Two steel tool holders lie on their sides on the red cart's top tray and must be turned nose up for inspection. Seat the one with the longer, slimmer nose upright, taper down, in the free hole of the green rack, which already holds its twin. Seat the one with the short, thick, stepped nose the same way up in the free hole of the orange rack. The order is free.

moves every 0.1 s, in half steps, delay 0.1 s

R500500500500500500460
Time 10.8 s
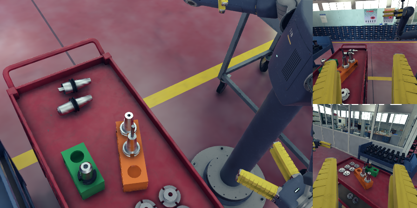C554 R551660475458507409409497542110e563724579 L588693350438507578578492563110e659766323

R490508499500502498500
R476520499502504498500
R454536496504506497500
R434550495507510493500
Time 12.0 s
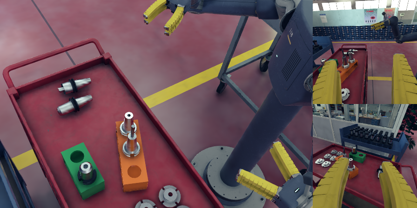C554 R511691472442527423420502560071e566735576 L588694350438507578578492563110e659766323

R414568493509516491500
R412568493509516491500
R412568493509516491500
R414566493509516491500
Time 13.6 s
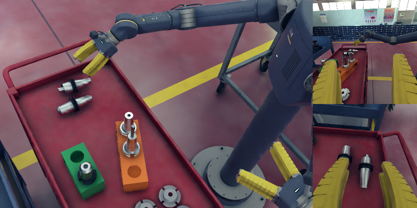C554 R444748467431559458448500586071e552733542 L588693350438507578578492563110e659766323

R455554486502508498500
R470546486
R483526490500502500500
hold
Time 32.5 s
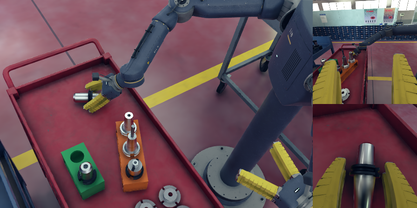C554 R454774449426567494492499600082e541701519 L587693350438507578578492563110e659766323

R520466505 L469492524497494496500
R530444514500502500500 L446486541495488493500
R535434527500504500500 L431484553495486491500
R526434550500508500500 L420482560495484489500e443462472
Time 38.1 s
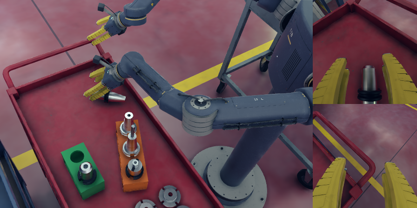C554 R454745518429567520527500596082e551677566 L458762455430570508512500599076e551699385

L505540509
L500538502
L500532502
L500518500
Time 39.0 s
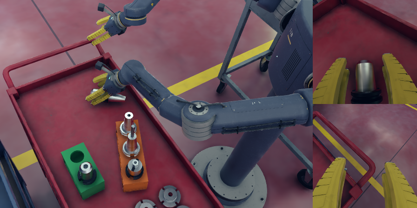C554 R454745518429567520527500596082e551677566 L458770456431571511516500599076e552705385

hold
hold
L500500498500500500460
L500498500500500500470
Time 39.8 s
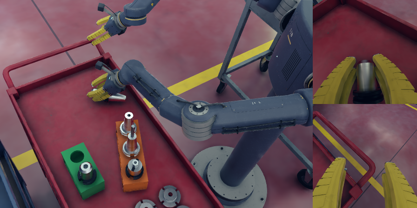C554 R454745518429567520527500596082e551677566 L459770456431571511516500599036e552705385

L508486499
L519470496500500498494
L533448494499500496500
L541432493499500494500e502436466
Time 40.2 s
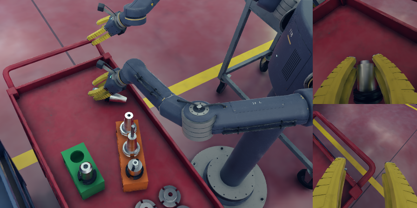C554 R454745518429567520527500596082e551677566 L461766456431572511516500599035e552700382

L553424493e505428460
L566422490501500496500
L578436488499500494500
L584450487499500494490
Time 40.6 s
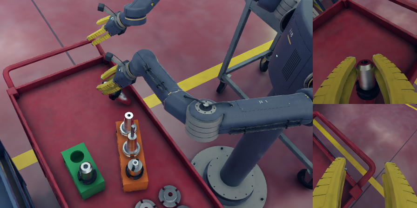C554 R454745518429567520527500596082e551677566 L473752454433574511516500599035e554687373

L588470489499500494500
L584484489
L568498491499500494500
L547502492
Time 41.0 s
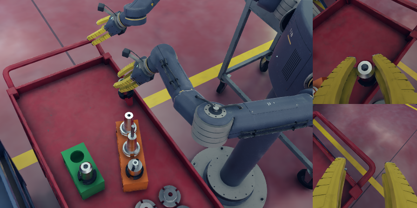C554 R454745518429567520527500596082e551677566 L490746451435575510516500599035e556681365

L523488495
L507468495e504472497
L486444484e509460489
L474432464e516458474
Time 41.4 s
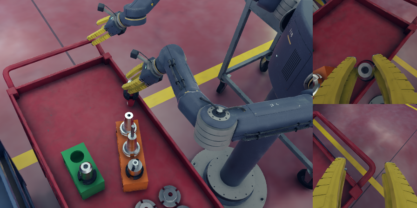C554 R454745518429567520527500596082e551677566 L494743450437577510516500599034e557677363

L460438438e522472458
L450454423e524486453
L444468418e524496455
L444476416e522500458
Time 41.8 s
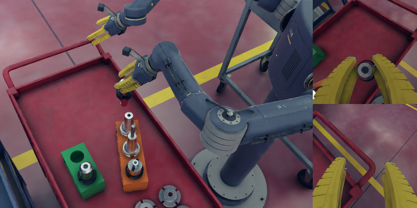C554 R454745518429567520527500596082e551677566 L485733437437577510516500599034e562673354

L447476414e521500462
L449474413e521498464
L451470413e520496468
L455468413e518494472
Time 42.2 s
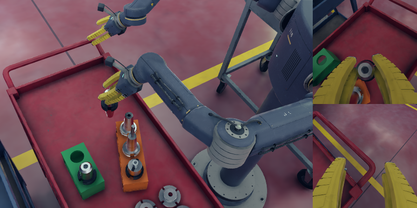C554 R454745518429567520527500596082e551677566 L473729420437577510516500599034e566674347

L457464412e517492474
L459460412e515492478
L459458412e514492482
L461458412e512492485
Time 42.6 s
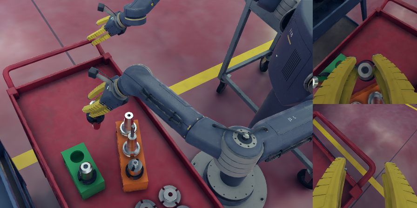C554 R454745518429567520527500596082e551677566 L463723402437577510516500599034e569673342

L461460410e509492489
L463468412e505496493
L468488421500498500500e501506496
L474510436e498516498
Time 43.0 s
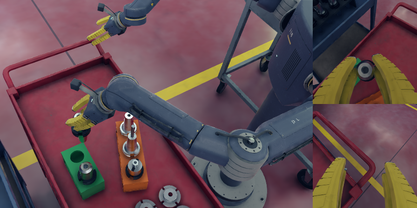C554 R454745518429567520527500596082e551677566 L455717383437577510516500599034e570673340

L487524464e498520498
L496528487e498518498
L502516502e500508500
hold
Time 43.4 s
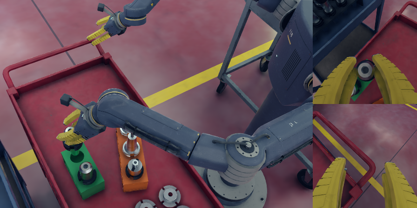C554 R454745518429567520527500596082e551677566 L451723377437577510515500599034e570677340

L504494502
hold
hold
hold
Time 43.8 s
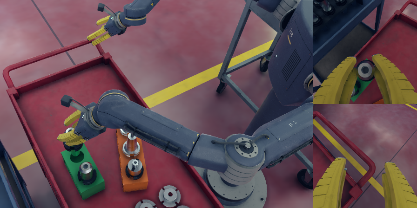C554 R454745518429567520527500596082e551677566 L452723377437577510515500599034e570677340

L504512499
L504532499
L506554497498500500500
L506560499
L506560499
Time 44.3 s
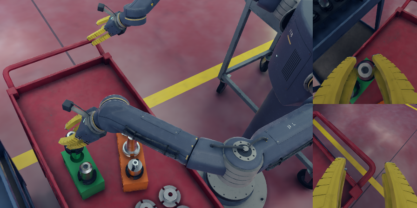C554 R454745518429567520527500596082e551677566 L452731376436577509515501599034e570683339

L504552499
L502536498
L502524500
L502516502
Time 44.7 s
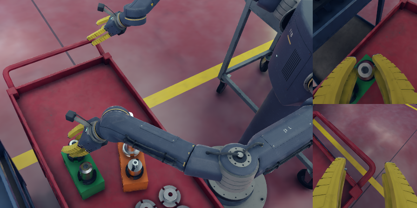C554 R454745518429567520527500596082e551677566 L452742376436577509515501599034e570688339

L502514500
L502506500
hold
hold
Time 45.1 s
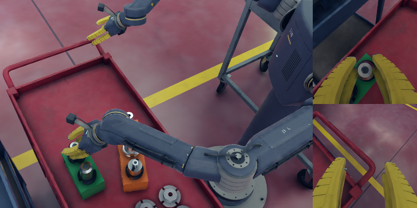C554 R454745518429567520527500596082e551677566 L452745376436577509515501599034e570689339

L502496500
hold
hold
hold
L502494500
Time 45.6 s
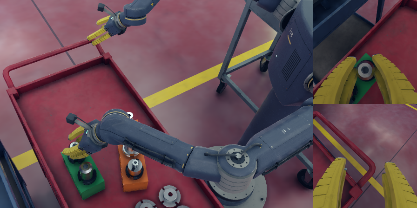C554 R454745518429567520527500596082e551677566 L453745377437577509515501599034e570689339

hold
hold
hold
L500500500500500500536
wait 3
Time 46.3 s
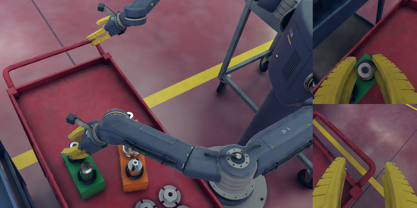C554 R454745518429567520527500596082e551677566 L452744377436576509515501599046e570689339

hold
hold
L502498500
L508484499
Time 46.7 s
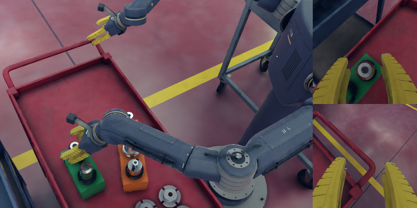C554 R454745518429567520527500596082e551677566 L453744376436577509515501599071e570689339

L516464498
L527436495
L533414496
L537404495
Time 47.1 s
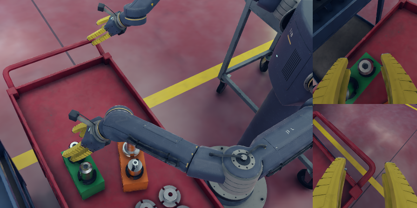C554 R454745518429567520527500596082e551677566 L457735376436577509515501599071e573682334

L535410496
L527430497
L518454498
L510480499
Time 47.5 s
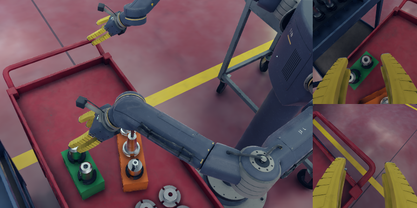C554 R454745518429567520527500596082e551677566 L463718375436577509515501599071e578674330

hold
L500500500
hold
hold
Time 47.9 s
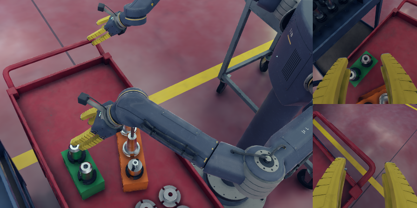C554 R454745518429567520527500596082e551677566 L464717375437577509515501599071e578673330

hold
hold
hold
hold
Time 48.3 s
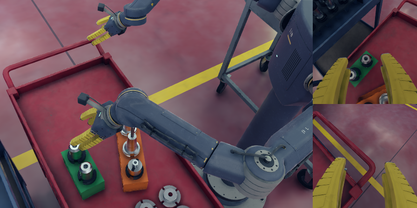C554 R454745518429567520527500596082e551677566 L464717375437577509515501599071e578673330

hold
hold
hold
hold
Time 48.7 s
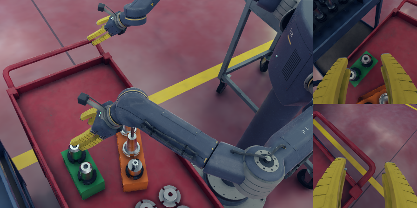C554 R454745518429567520527500596082e551677566 L464717375437577509515501599071e578673330

done
